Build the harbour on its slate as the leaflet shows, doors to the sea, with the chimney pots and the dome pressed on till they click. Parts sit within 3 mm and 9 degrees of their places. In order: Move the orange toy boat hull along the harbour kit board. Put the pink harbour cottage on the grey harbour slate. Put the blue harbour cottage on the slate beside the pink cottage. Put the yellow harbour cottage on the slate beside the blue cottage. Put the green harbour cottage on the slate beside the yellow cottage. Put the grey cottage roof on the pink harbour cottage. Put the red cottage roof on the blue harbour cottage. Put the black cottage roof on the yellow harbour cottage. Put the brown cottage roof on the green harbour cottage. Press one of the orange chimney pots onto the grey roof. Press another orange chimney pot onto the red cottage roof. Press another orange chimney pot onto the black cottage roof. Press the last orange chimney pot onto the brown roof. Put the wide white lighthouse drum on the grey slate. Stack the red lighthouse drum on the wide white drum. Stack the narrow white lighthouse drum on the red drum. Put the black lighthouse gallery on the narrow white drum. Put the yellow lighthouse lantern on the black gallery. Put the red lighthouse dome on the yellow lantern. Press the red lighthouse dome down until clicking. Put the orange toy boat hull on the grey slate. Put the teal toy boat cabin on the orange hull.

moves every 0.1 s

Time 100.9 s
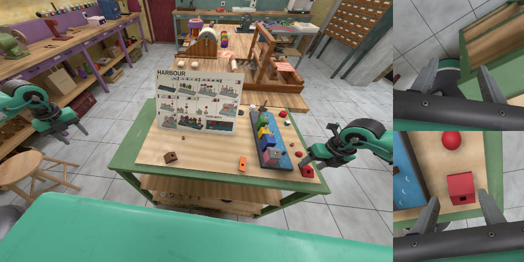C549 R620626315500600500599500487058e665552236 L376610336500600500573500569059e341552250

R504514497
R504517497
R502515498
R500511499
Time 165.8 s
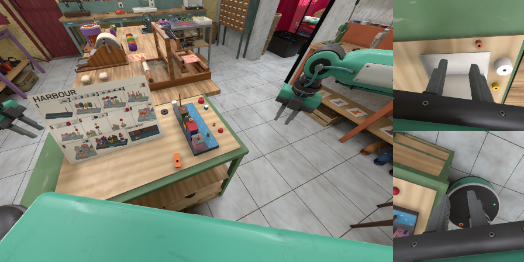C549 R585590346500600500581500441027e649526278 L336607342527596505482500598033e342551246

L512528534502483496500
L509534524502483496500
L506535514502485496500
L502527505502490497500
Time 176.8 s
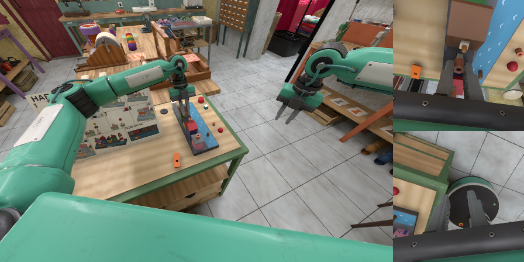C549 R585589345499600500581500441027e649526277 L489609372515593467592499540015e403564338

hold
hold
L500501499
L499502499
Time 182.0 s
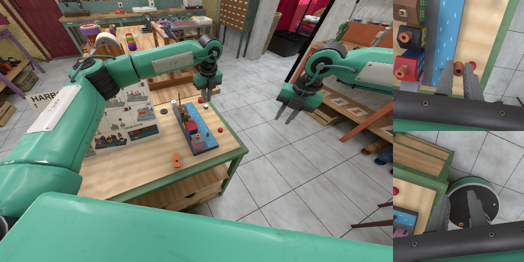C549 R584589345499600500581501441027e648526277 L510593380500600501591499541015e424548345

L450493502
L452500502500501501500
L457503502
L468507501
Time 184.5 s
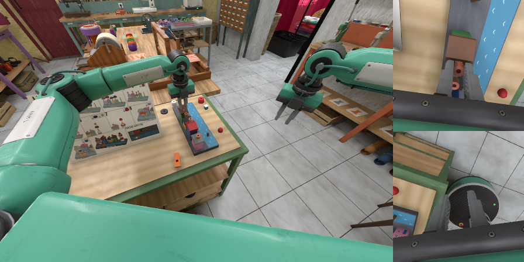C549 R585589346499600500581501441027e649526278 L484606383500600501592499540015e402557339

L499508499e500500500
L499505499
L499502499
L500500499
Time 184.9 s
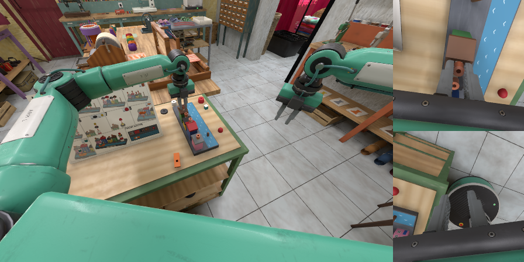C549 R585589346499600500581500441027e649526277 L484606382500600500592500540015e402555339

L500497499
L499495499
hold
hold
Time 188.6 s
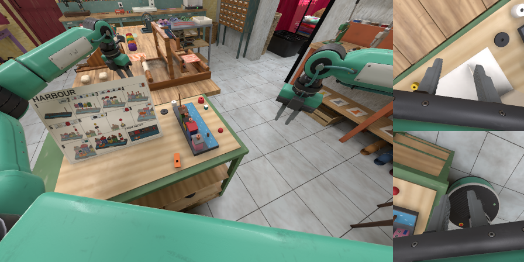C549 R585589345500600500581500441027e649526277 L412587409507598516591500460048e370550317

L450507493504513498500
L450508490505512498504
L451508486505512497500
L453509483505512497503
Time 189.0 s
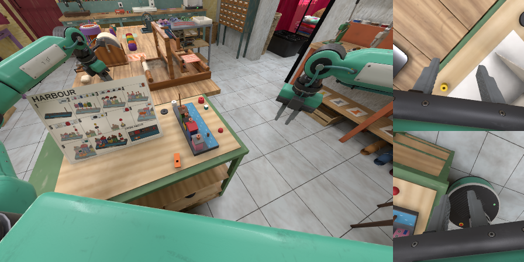C549 R585589345500600500581500441027e649526277 L390590405515597520582500443056e360553304

L455511480505513496500
L458513477505513496500
L460515474505513495500
L462517472505514494503
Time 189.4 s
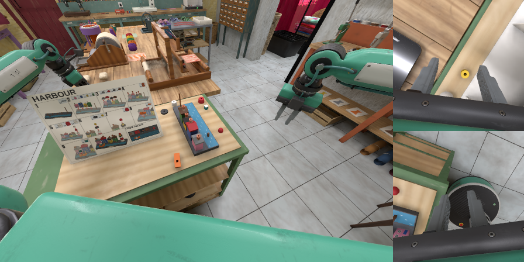C549 R585589345500600500581500441027e649526277 L372596395525594524569500428059e351556290

L465519470506515493500
L468522469506515493500
L470526470504514494500
L474531473503512494500
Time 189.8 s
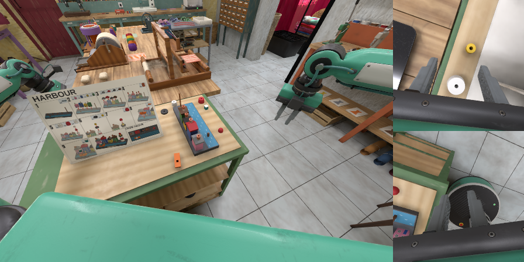C549 R585589346500600500581500441027e649526278 L357607383540589524552500414062e346558277

L481535479503509495500
L488537485502506497500
L494529492501503499500
L498519497
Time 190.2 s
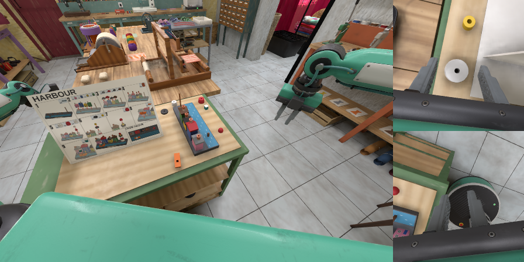C549 R585589346500600500581500441027e649526277 L351622376547586522543500410062e345560274

L500508499
hold
hold
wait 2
L502498499
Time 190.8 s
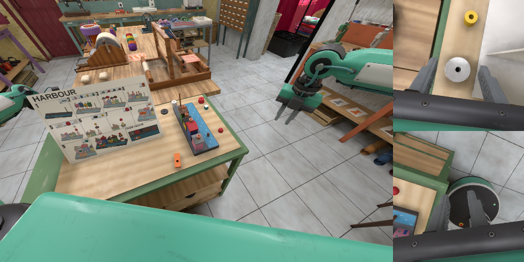C549 R585589346500600500581500441027e649526277 L350624376547586522543500410062e345560274

L503498499
hold
hold
hold
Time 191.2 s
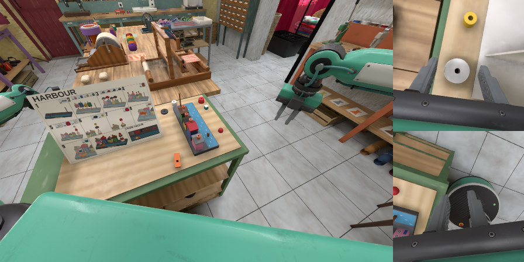C549 R585589346500600500581500441027e649526277 L351624376547586522543500410062e345560274

L500506499500501500500
L500513498
L500512498
L500507498500500500460
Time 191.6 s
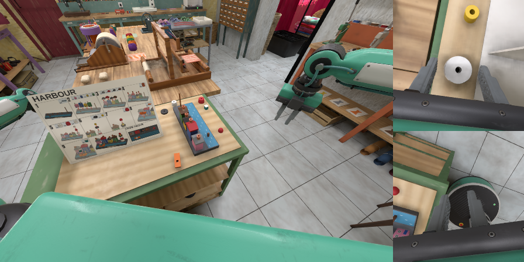C549 R585589346500600500581500441027e649526277 L350629376547586522542500409061e346561275

L501503499500500500460
L502501499500500500460
L501500499500500500490
L501500499500500500490
L501500499500500500490
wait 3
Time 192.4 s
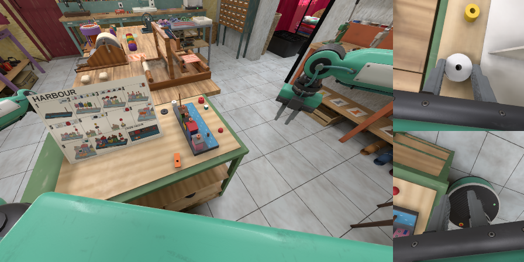C549 R585589346500600500581500441027e649526278 L350630376547585521542499409039e346561275

L502488499
L503475500500498501500
L506460506501494500500
L511453512500490500500
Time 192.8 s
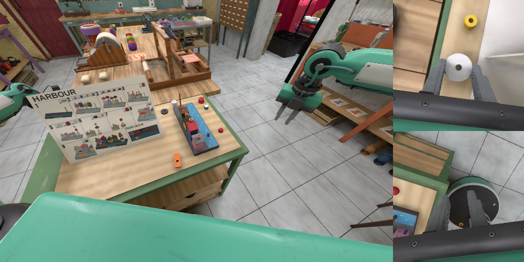C549 R585589345500600500581500441027e649526277 L352620377546586524546500411039e345559273

L514455518500485500500e500493503
L517461522500482500500e501494506
L517467523500482500500e501495508
L517472523500482500500
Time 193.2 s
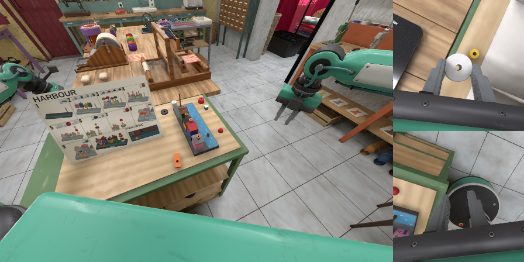C549 R585590346500600500581500441027e649526278 L358604387539586534566499425039e346557275

L517475522500482500500
L518477522500481500500
L519478521500481500500
L520479520500481500500
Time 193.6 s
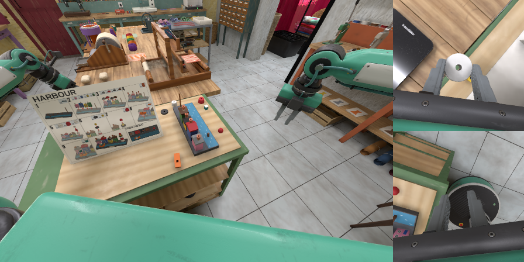C549 R585590345500600500581500441027e649526277 L365594397528586543585499447039e347556280

L521480519500481501500
L523481518500482501500
L525482517500482500500
L526483515499481500500
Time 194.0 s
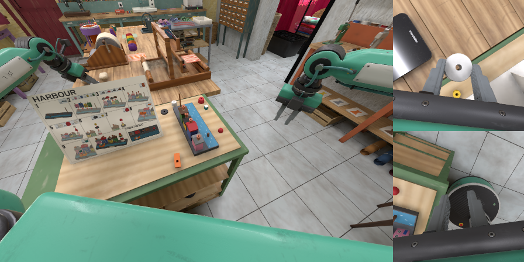C549 R585590345500600500581500441027e649526277 L375586405514586548596500472039e351555288

L528484514499481500500
L530486513499481500500
L533487511499482500500
L536488509498482500500
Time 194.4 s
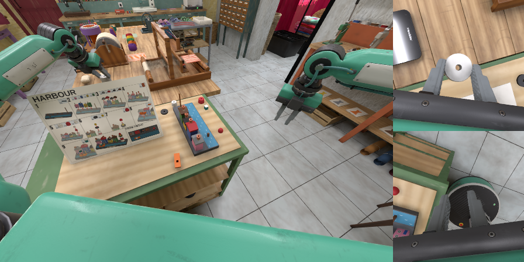C549 R585590345500600500581500441027e649526277 L387581412500587549600499500039e356553299

L537489507498481500500
L539490506498481500500e525490532
L540492505498482500500e526489530
L540493504499482500500
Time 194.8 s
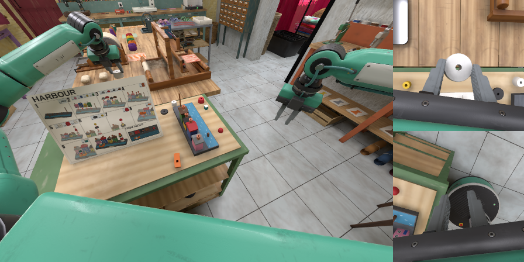C549 R585589345500600500581500441027e649526277 L404577415487589544596500528039e366549312

L540495502500481499500
L541497500500481499500
L541498499500482500500
L541499498500482500500
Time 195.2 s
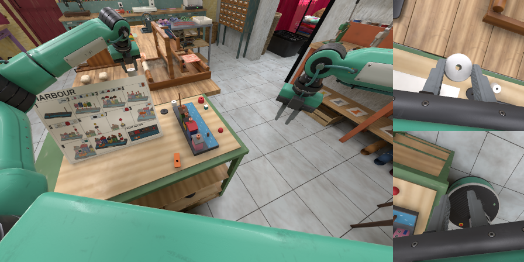C549 R585589345500600500581500441027e649526277 L422575416476589539584499554039e378546324

L542501496500482500500
L542503494501481501500
L541504493501481501500
L540505492501482501500e537497519
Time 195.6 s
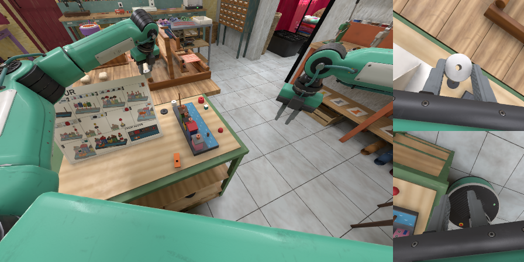C549 R585589345500600500581500441027e649526277 L440577415465588531566499575039e393545334

L537505492501482501500e538490517
L535505491501482501500e539484515
L532506491501482501500e537482511
L529506491501481501500e537482509
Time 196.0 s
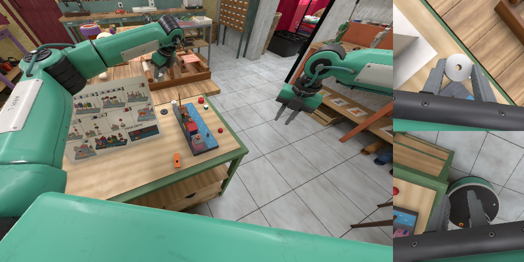C549 R585590345500600500581500441027e649526277 L455580412456587521543499590039e408539339

L526506491501481501500e537485508
L525507491500482501500e538484506
L524508490500482501500e537486504
L523507490501482501500e536489503
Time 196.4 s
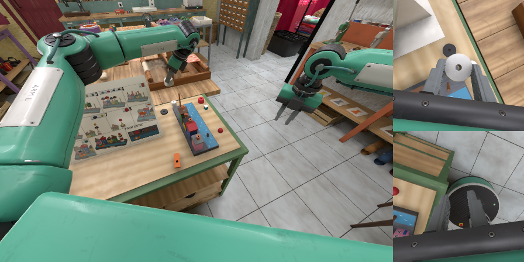C549 R584590345500600500581500441027e649526277 L467584408450586508516499599039e424532342

L521508490501483501500e534494503
L519508491500484500500e531498502
L515508493500487500500e527501502
L511507495500491500500e521501501
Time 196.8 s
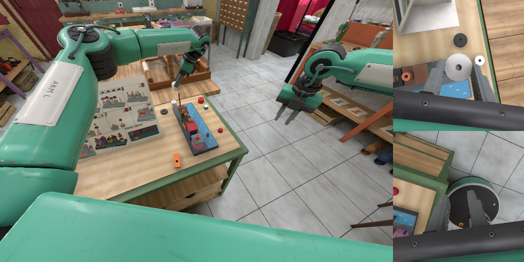C549 R584590345499600500581500441027e648526277 L475587405448585497492499600039e436530343

L505507496500495500500e513502501
L501506498500497500500e510502501
L500506498
L499504499
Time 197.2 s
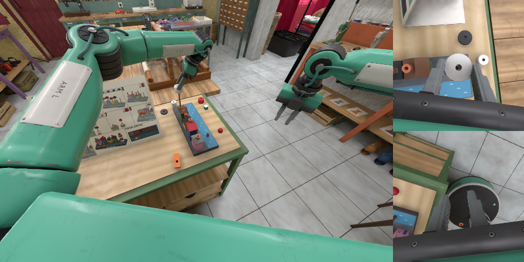C549 R584590345499600500581500441027e649526277 L477591404448585494486499599039e439530343

L498502499
hold
hold
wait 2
L498500498
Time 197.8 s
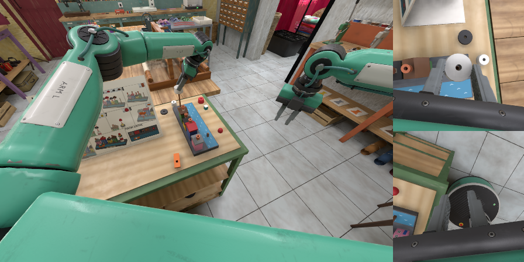C549 R584590345499600500581501441027e648526277 L477592404448585494486499599039e439530343

hold
L498500498
hold
L498499499
hold
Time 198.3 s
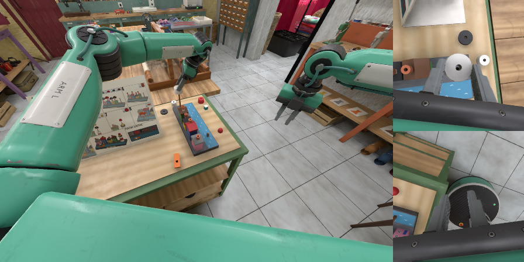C549 R584590345499600500581501441027e649526277 L477592404448585494486499599039e438530343

L499501500
L499506501500500498500
L499509501500500497500
L498508500
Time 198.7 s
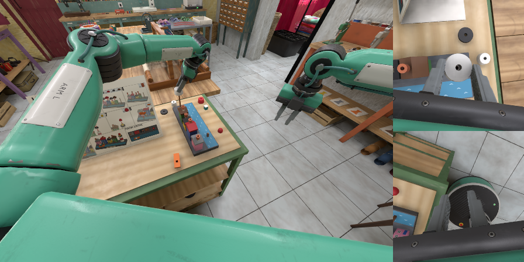C549 R584590345499600500581501441027e649526277 L477595405450586494486499599039e438532343

L498506499
L499505499
L499503499
L499501499
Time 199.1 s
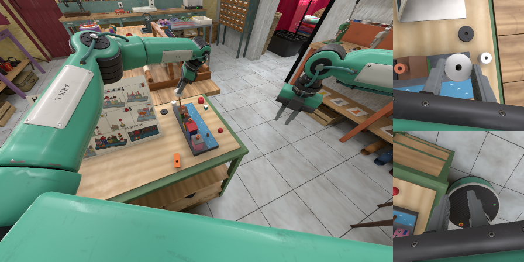C549 R584590345499600500581501441027e648526277 L477597405450586494486499599039e438533344

hold
hold
L499508499
L499518499
L499527499
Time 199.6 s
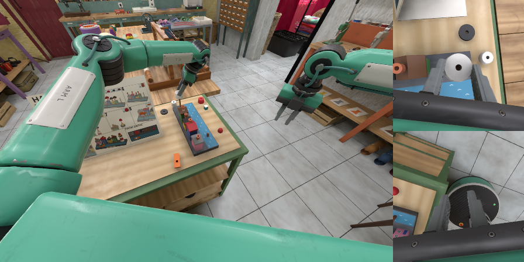C549 R584590345499600500581501441027e649526277 L477601405450586494486499599039e438535344

L498530499
L498532500
L498531500
L498530500
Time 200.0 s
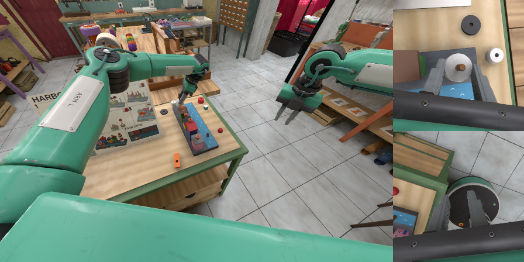C549 R584590345499600500581501441027e648526277 L477615405450586493486500599039e439543346

L498527500
L498520500
L498513500
L498508500
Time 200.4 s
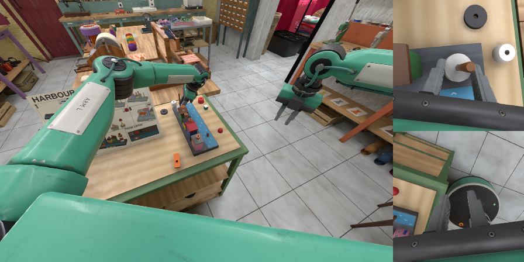C549 R584590345499600500581501441027e648526277 L477624405450586493486500599039e440548346

L498504500501500500518
hold
hold
hold
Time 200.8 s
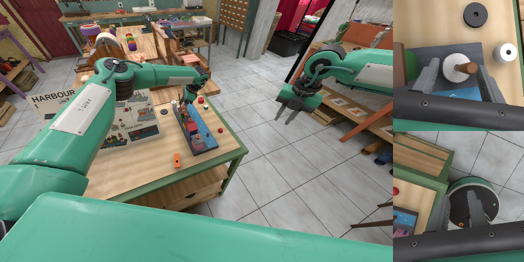C549 R584590345499600500581500441027e648526277 L477626405450586494486499599057e440549346

hold
hold
hold
hold
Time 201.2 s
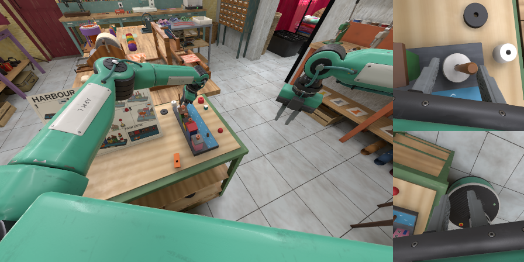C549 R584590345499600500581501441027e649526277 L477625405450586494486499599057e440548346

L499489499500501499500
L500477499500503498500
L500465498500507495500
L500459496500512492500
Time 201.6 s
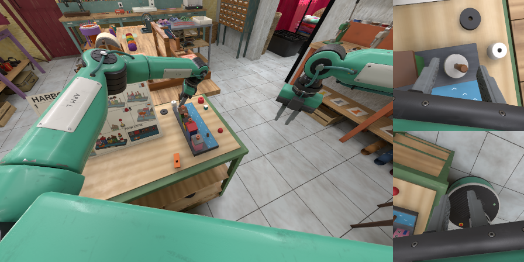C549 R584590345499600500581501441027e648526277 L477617405453588497492499600057e436543345

L499455493500514491500
L499456488499514491500
L498461479499514490500
L497468470498514490500
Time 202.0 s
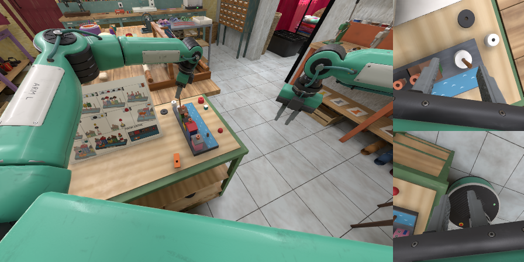C549 R584590345499600500581501441027e648526277 L477597398468595506516499599057e421531341

L496480461497513491500e461489487
L495492455497513491500e460494486
L495499453497514491500
L495500452496514491500
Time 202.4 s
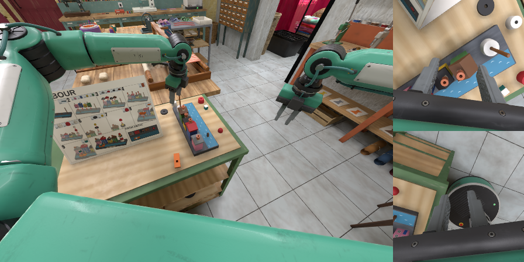C549 R585590345499600500581501441027e649526277 L476593379483598508536499593057e404528335

L495501451495514491500
L495502452494514491500
L495506456494513492500
L496510463495511494500
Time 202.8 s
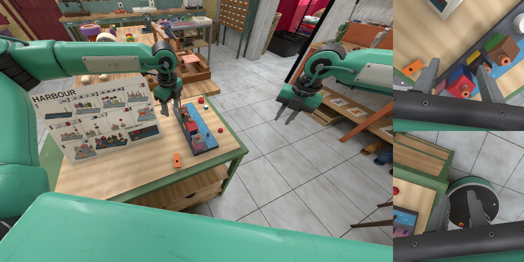C549 R585590345499600500581501441027e649526277 L474594360496600503554499584057e390531329

L498513477496508496500
L500512490497505497500e496507499
L500508497498503498500
hold
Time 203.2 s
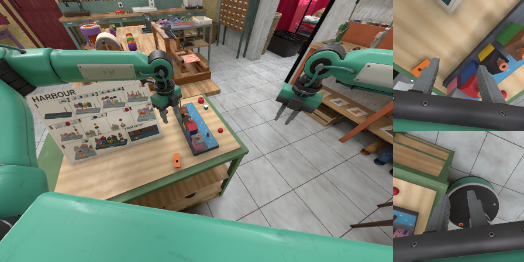C549 R585590345499600500581500441027e649526277 L474598356500600500560500580057e386534327

hold
hold
B500501503
B499503513
B498506527
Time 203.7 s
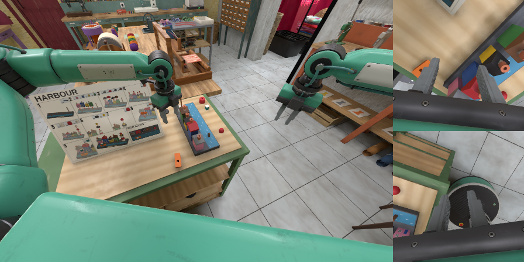C549 R584590345499600500581501441027e648526277 L474598356500600500560500580057e385534327

B497510540
B496513552
B494515561
B494516569
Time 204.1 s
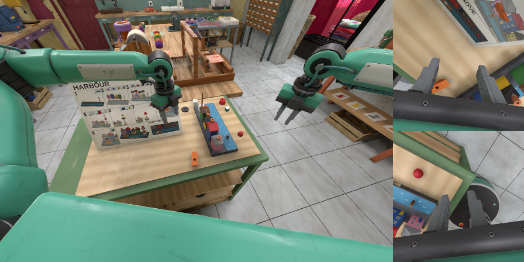C549 R584590345499600500581501441027e648526277 L474599356500600500560500580057e385534327

B494516572
B493517573
B494516569
B495515564
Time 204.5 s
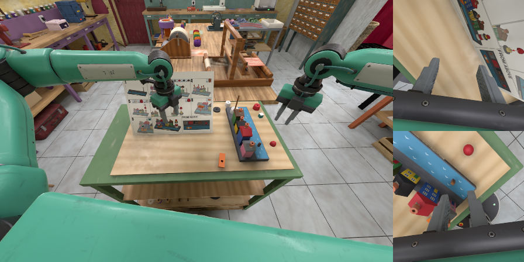C549 R585590345500600500581500441027e649526277 L474598356500600500560500580057e386534327

B495513555
B496511545
B498507531
L502499499 B499504517
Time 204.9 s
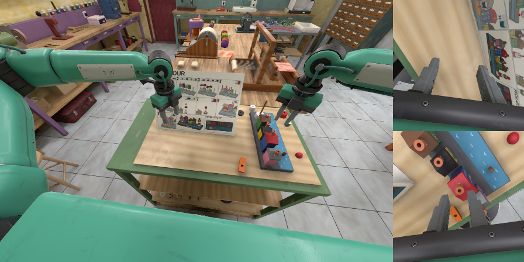C549 R585589345500600500581500441027e650526277 L474599356501600500560500580057e387534327

hold
hold
hold
hold
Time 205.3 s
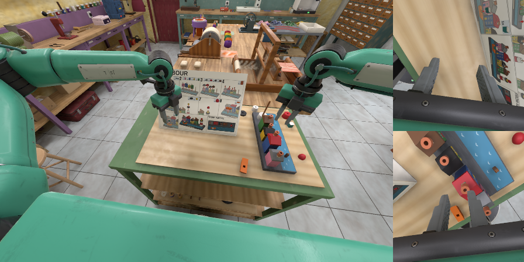C549 R585590345499600500581500441027e648526277 L474599356500600500560500580057e385534327

hold
R502489502
R508480508
R520481521
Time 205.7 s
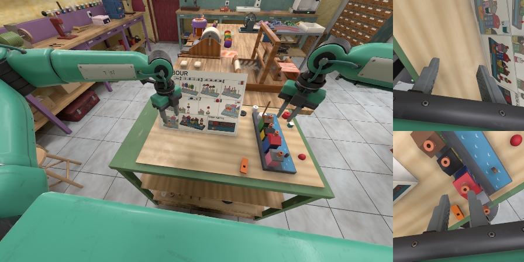C549 R586586347499600500581500441027e649525277 L474599356500600500560500580057e386534327

R531487532500500500503
R536494538
R537498540501499499506e491501516
R537499540501499499500e490501517
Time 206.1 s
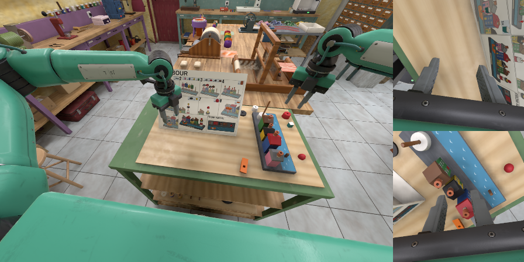C549 R599582361499600499581500441036e646526281 L474599356500600500560500580057e386534327

R537499539501500499508e489503519
R537502539e487506522
R537506539501500499507e484507525
R535515537
